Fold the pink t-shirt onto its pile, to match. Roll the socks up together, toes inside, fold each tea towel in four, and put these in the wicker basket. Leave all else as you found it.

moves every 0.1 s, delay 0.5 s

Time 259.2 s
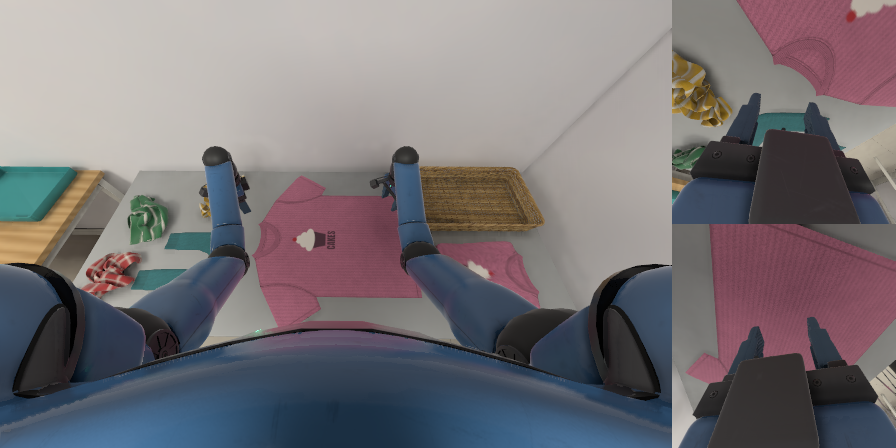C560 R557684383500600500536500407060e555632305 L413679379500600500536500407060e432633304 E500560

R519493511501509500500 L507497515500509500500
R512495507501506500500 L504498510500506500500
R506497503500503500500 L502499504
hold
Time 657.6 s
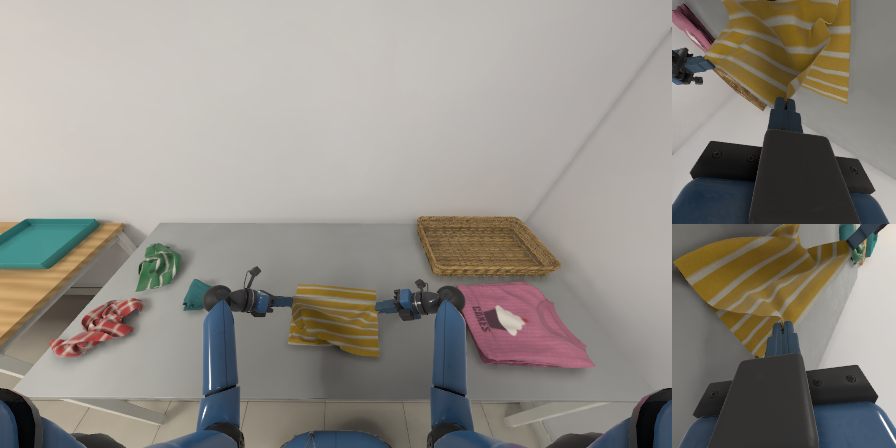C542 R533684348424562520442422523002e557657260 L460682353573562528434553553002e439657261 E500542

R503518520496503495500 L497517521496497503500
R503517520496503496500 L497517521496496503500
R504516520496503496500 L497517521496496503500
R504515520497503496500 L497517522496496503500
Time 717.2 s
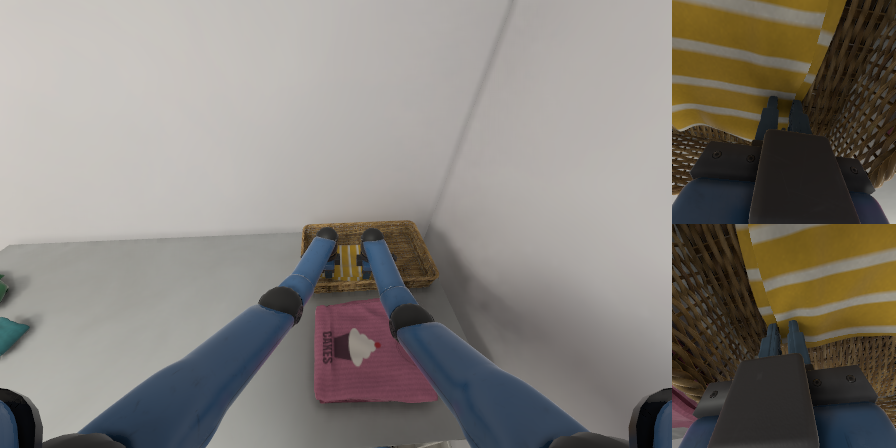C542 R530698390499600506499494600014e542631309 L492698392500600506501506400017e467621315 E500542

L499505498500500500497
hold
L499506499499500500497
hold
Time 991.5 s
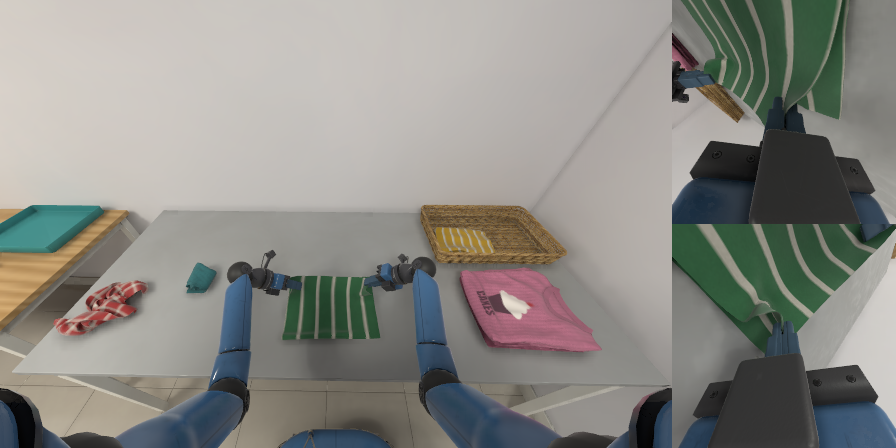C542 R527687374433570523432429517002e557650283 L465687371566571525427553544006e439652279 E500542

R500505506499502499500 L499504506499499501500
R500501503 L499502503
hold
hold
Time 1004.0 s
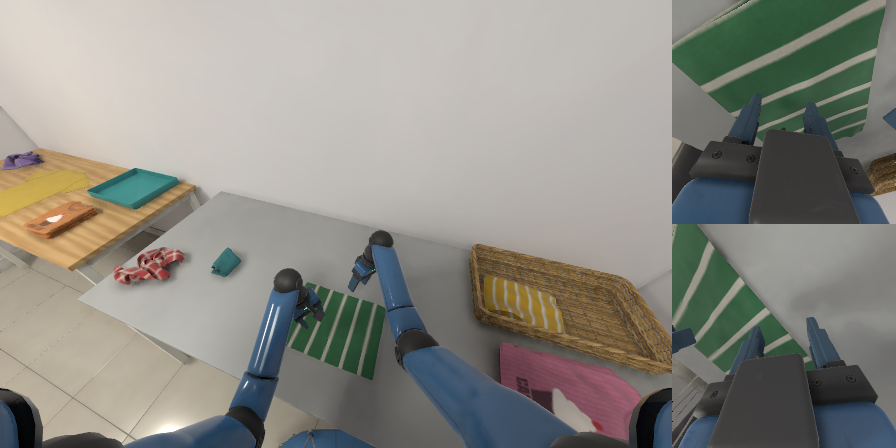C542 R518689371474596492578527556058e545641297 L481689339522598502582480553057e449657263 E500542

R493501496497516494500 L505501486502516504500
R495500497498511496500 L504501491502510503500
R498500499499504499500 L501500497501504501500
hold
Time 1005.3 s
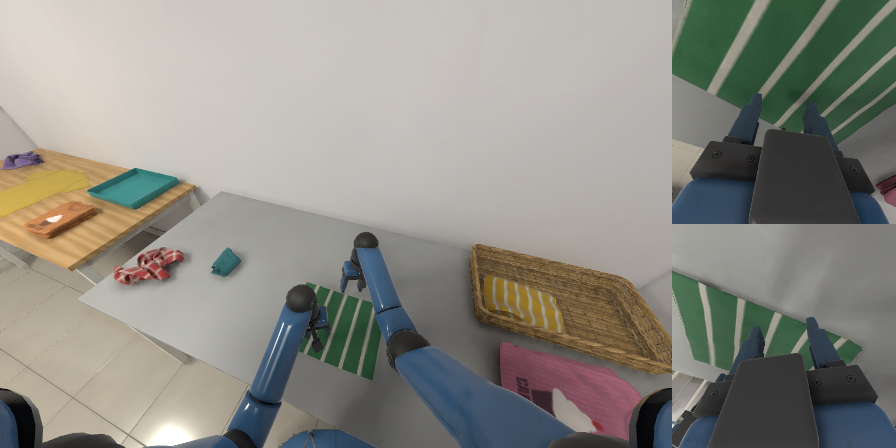C542 R513690368483598490597519517058e540640297 L485690329513599504598486514057e449658256 E500542

R492501496497516494500 L504501487503516504500
R492501496497514495500 L504500488502514503500
R494501496497512496500 L503500489502512503500
R496500497498509497500 L502500492502508502500
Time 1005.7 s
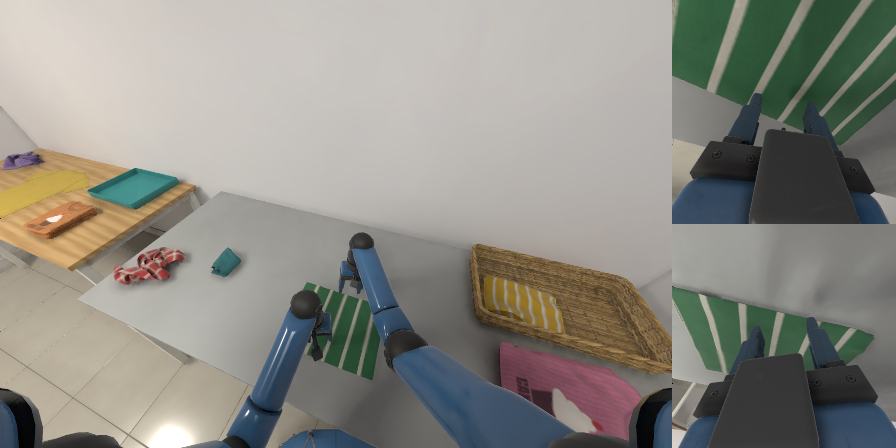C542 R510690367488599489599511493058e538640297 L487690323508599506599493492057e448658252 E500542

R497500498499506498500 L501500496501505501500
L500500498500503501500
hold
R500500500500500500500
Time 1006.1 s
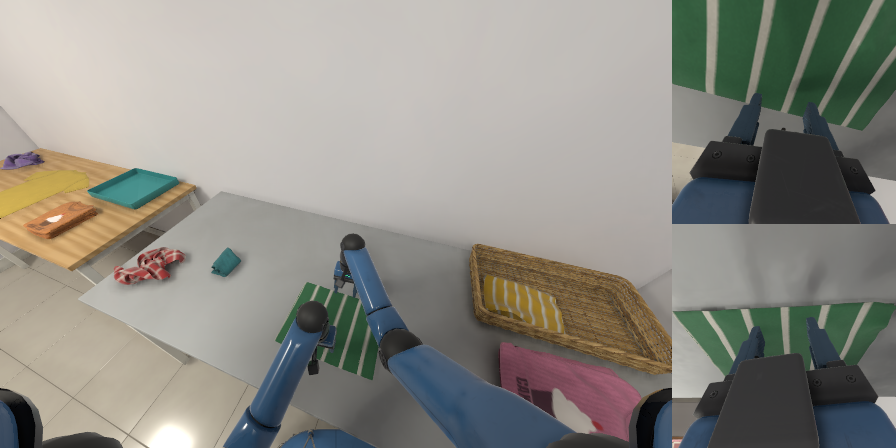C542 R507691365493599486596502471058e535639297 L488691317504600509596499470057e447659248 E500542

hold
hold
R500501500 L500502499
R501504500 L501504499
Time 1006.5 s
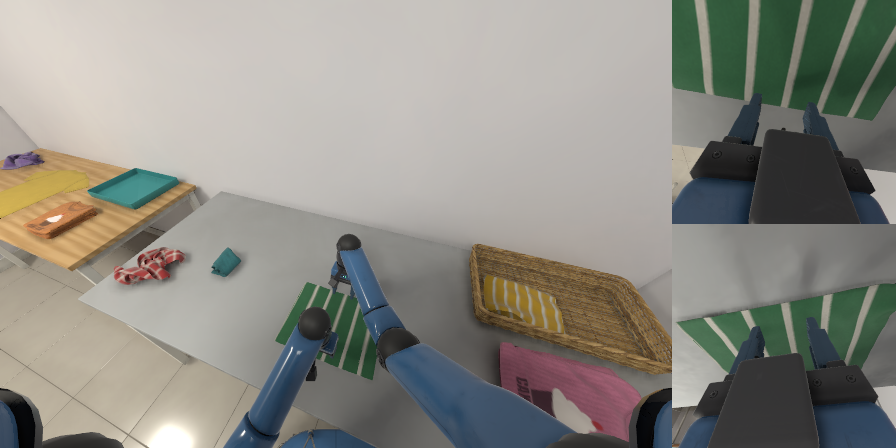C542 R506691365495599485594500466058e534639298 L488691316503599510594501466057e446659247 E500542

R501507500 L501506499
R501509500 L501508500
R501509500 L501509500500500499500
R501509500 L501508499
R501507500 L501506499
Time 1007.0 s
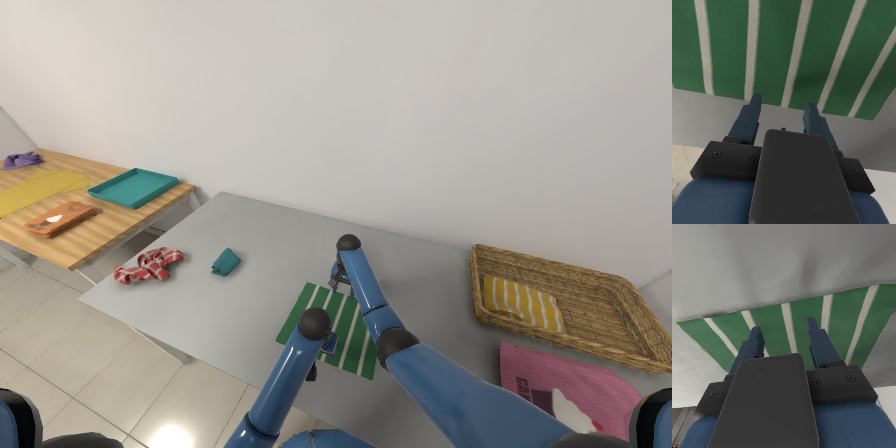C542 R506692365495599485594500466058e534639298 L488691316503599510594500466057e446659246 E500542

R501505500 L500505499
L500503500
hold
hold
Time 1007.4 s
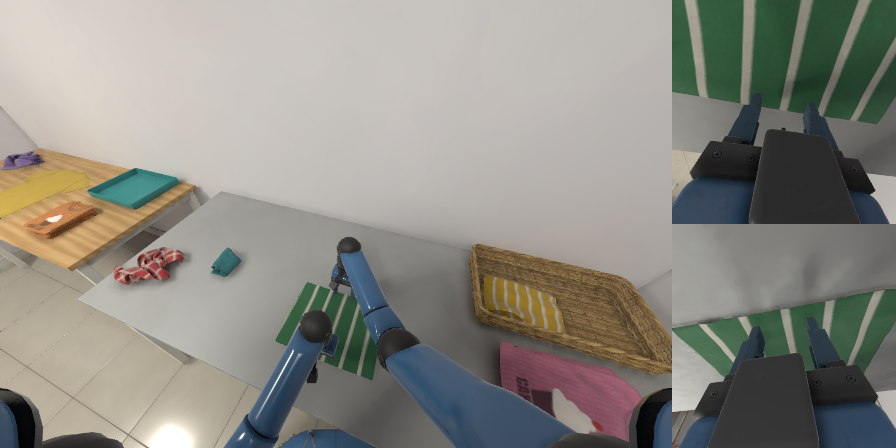C542 R506696365495599485594500466058e535639297 L489695316504599509594500466057e445659245 E500542

hold
R500501499 L500500500
L500501500
R500501500 L500503500
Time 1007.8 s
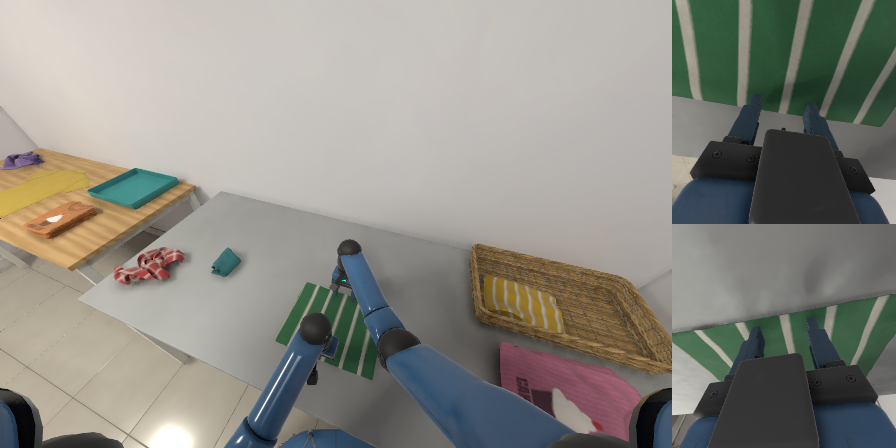C542 R507697365495599485594500466058e535639297 L489697316504599510594500466057e445659245 E500542

R499502500 L500504500
R499503499 L500503500
R500503499 L500503500
R500503499 L500503500
R500503499 L500503500
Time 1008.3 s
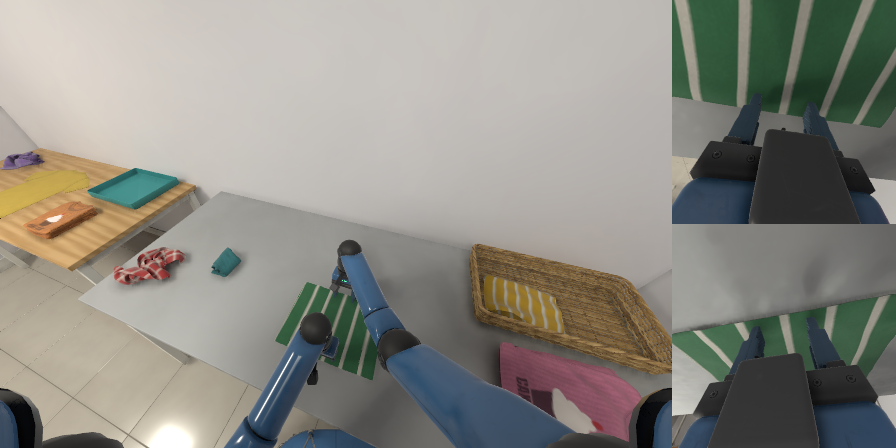C542 R507698365495599485594500466058e535639297 L489697316504599510594500466057e445659245 E500542

L500503500
hold
hold
hold
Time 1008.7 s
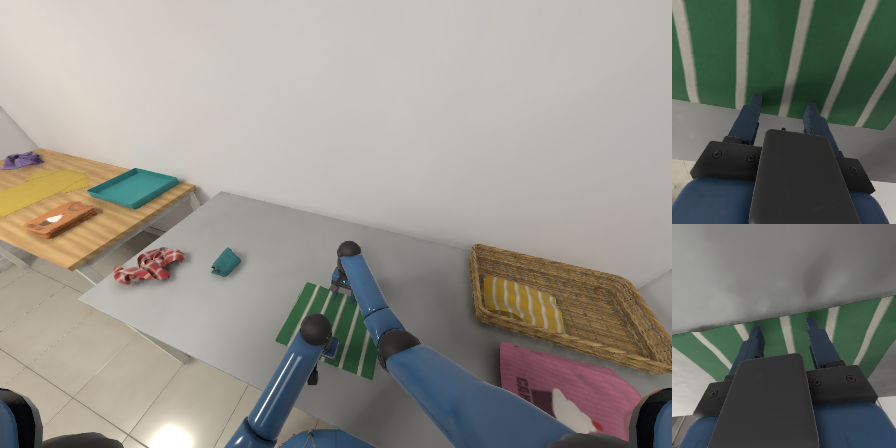C542 R507699364495599486594500466058e535639297 L489699316504599510594500466057e445659245 E500542

R500502499
R500503499 L500502500
L500503501
L500505501
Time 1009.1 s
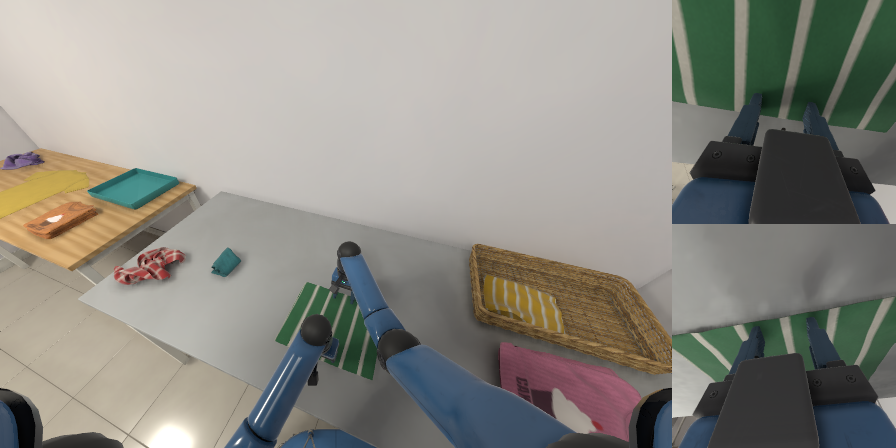C542 R506699365495599486594500466058e535639297 L489700316504599510594500466057e445659245 E500542

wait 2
R500503500499500500497 L500505501500500500497
hold
L500504500
hold
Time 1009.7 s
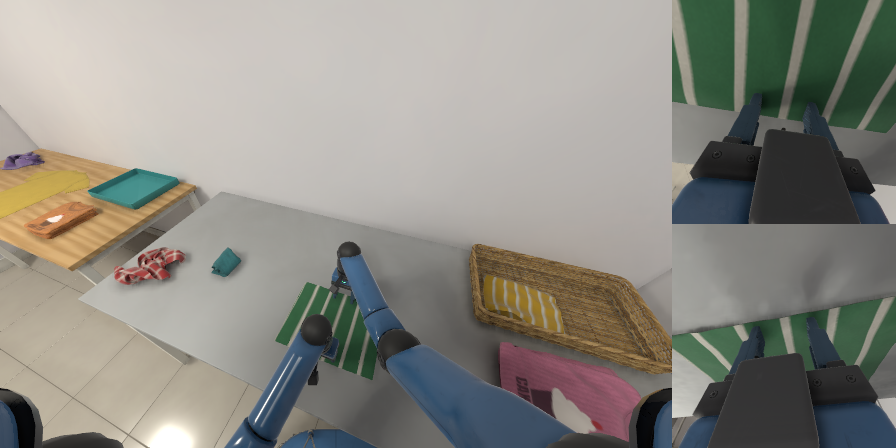C542 R506699365495599486594500466058e535639298 L489700317504599510594500466057e445659245 E500542

R500503500500500500497 L500503501500500500497
hold
R501504499499500500497 L500504500500500500497
hold
R501503499499500500497 L500504500500500500497
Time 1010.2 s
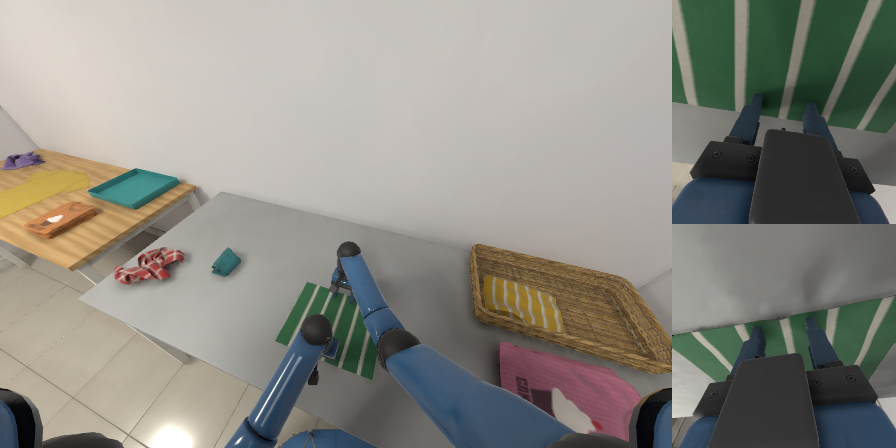C542 R506699365495599486594500466055e535639298 L489700317504599510594500466055e445659245 E500542

hold
R500503500500500500497 L500503500500500500497
R500504500
R500504499499500500497 L500504500500500500497
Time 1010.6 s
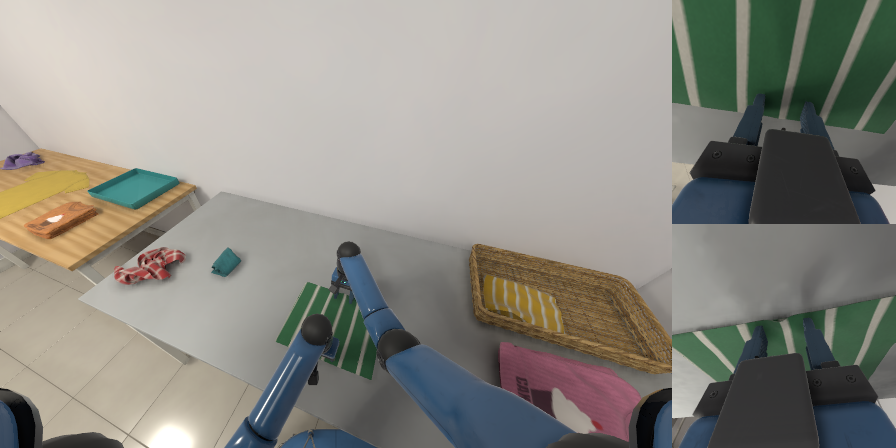C542 R506699365495599486594500466050e535639298 L489700317504599510594500466050e445659245 E500542

hold
R500503500499500500497 L499504501500500500497
hold
R501504499500500500497 L499503500500500500497
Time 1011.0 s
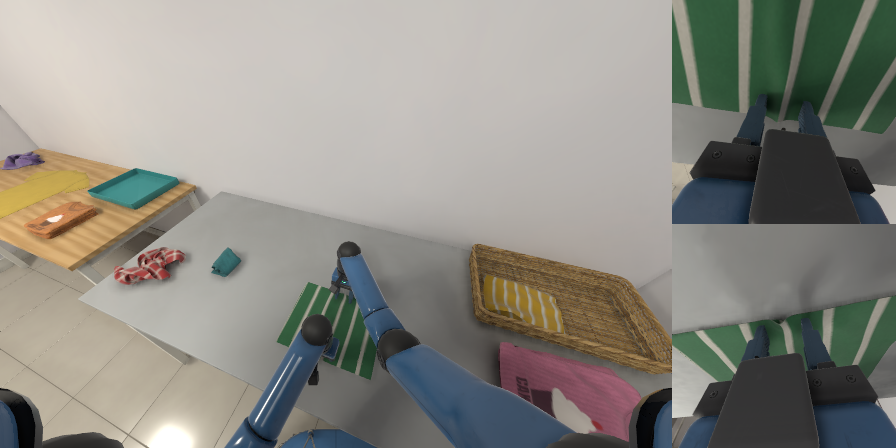C542 R506699365495599486594500466045e534639297 L489700317504599510594500466044e445659245 E500542

hold
R500503500499500500497 L500504500500500500497
hold
R500504499500500500497 L500504500500500500497
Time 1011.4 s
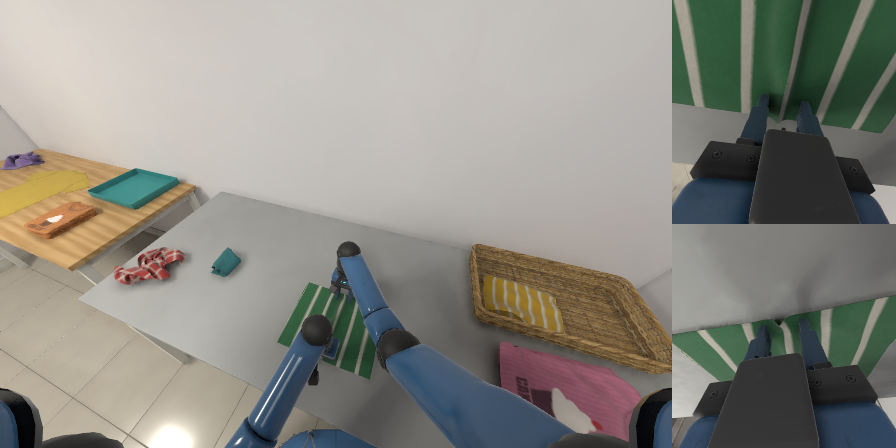C542 R506699365495599486594500466040e534639298 L489700317504599510594500466039e445659245 E500542

hold
R501503499499500500497 L500504500500500500497
hold
R500504500499500500497 L499504500499500500497
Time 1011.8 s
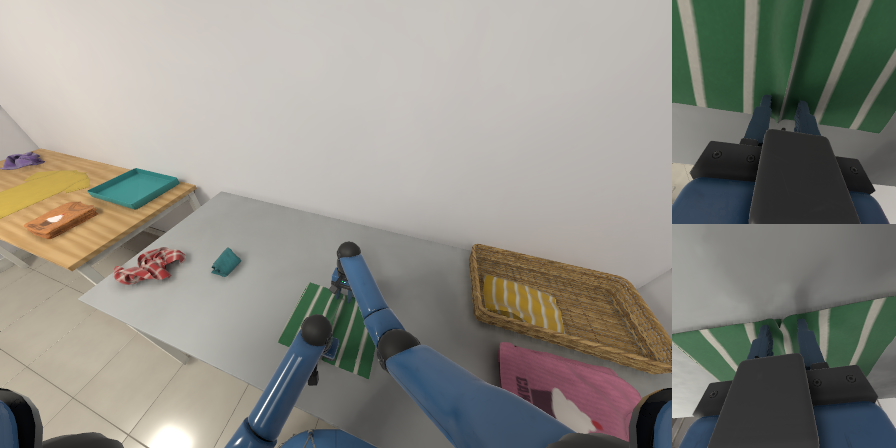C542 R506699365495599486594500466035e534639298 L489700317504599510594500466034e445659245 E500542

hold
R501504499500501500497 L500504500500500500497
hold
R500504500499500500497 L500504500500500500497
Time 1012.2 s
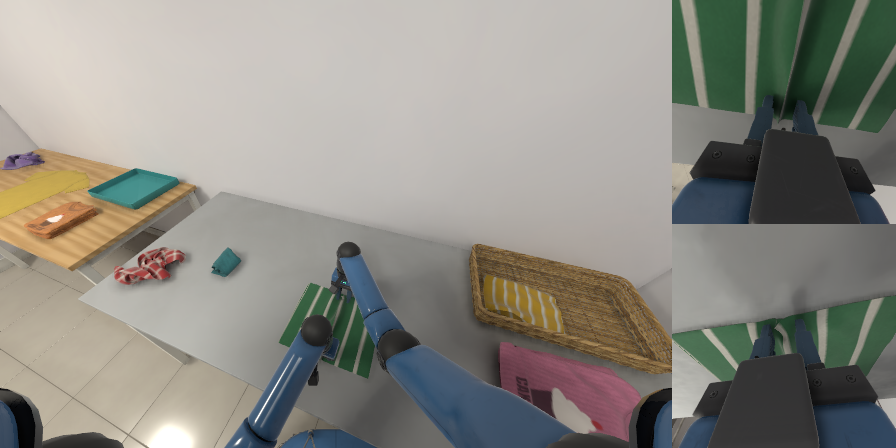C542 R506699365495599486594500466030e534639297 L489700317504599510594500466029e445659245 E500542

hold
R501504499499500500497 L500504501500500500497
hold
R500504500500500500497 L499504500500500500497
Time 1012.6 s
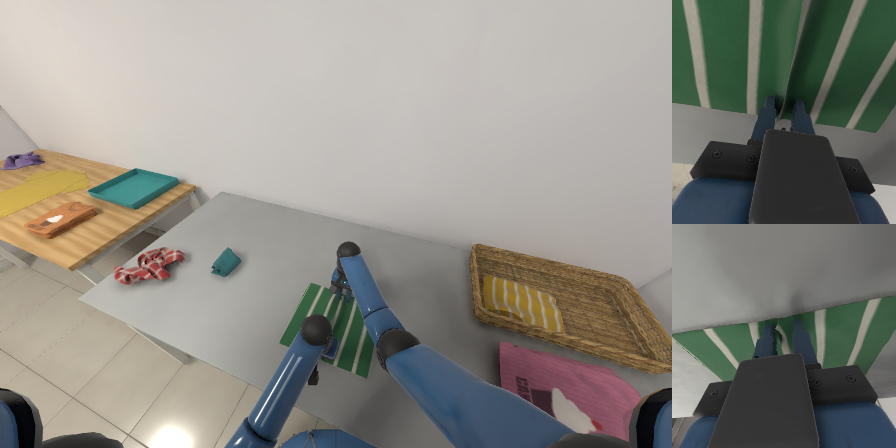C542 R506699365495599486594500465025e535639297 L489700317504599510594500466024e445659245 E500542

hold
R500505499499500500497 L500504500499500500497
hold
R501504500499500500497 L500504500500500500497
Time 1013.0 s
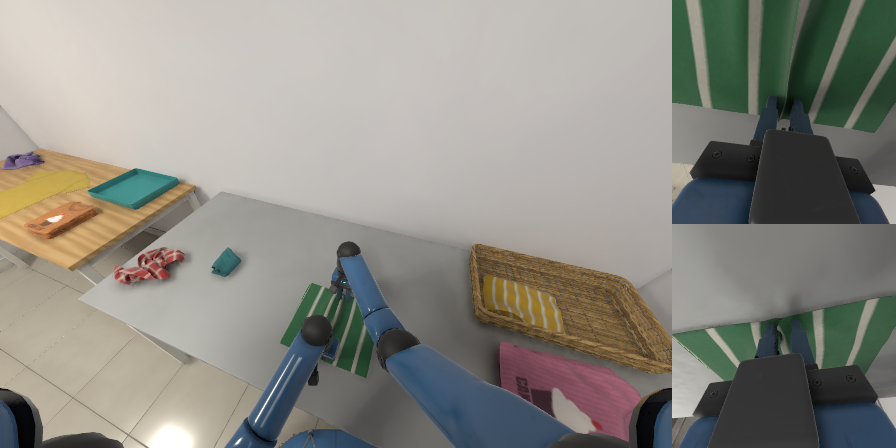C542 R506699365495599486594500465020e535639298 L489700317504599510594500466020e445659245 E500542

hold
R500504499500500500497 L500504500500500500497
hold
R500504500500500500497 L499504501500500500497
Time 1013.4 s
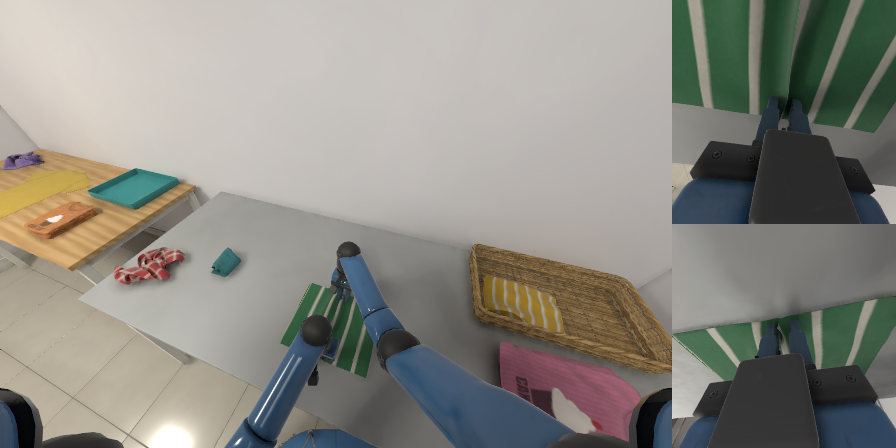C542 R506699365495599486594500466018e534639298 L489700317504599510594500466017e445659245 E500542

hold
R500504499499500500497 L499504500500500500497
hold
R500504500500500501497 L500504500499500500497
